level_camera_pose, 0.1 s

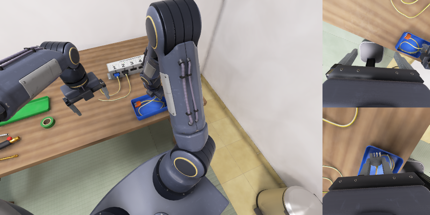R -21 650 491, 10 97 23, 76 8 -65, 31. L -263 478 324, 0 100 0, 76 0 65, 110. Base. Head -40 57. Camera 1530, 0 84 54, 100 0 0
R495663373510597523576508435031 L434619331500600500576500565110 B500500500 E500500

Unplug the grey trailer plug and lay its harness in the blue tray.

R494668372510597523573508432015
